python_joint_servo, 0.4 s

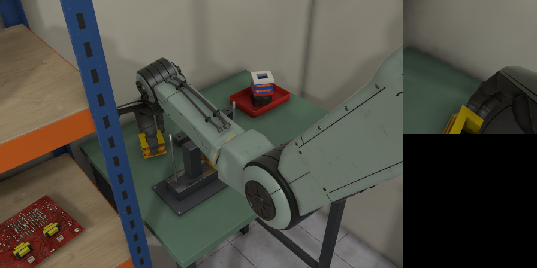R joints -8 27 71 -11 -63 18, 762 85 837, 0 0 -100, 99 -14 0, 51, tips 20 21 149, 28 91 150, 5 91 150, -17 89 145. Torso joints 684. Base. Camera 2 288 1440, 72 -33 -61, -45 -89 -6
arm.servo_j([-0.148, 0.474, 1.241, -0.193, -1.094, 0.320])
arm.gripper.move(0.051)
arm.move_thumb(0.020, 0.021, 0.149)
arm.move_index(0.028, 0.091, 0.150)
arm.move_middle(0.005, 0.091, 0.150)
arm.move_ring(-0.017, 0.089, 0.145)
torso.move(0.684)
base.move(0.000, 0.000, 0.000)

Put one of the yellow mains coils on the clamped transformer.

arm.servo_j([-0.140, 0.448, 1.440, -0.159, -1.255, 0.252])
arm.gripper.move(0.036)
arm.move_thumb(0.020, 0.041, 0.146)
arm.move_index(0.027, 0.079, 0.148)
arm.move_middle(0.005, 0.086, 0.149)
arm.move_ring(-0.016, 0.087, 0.145)
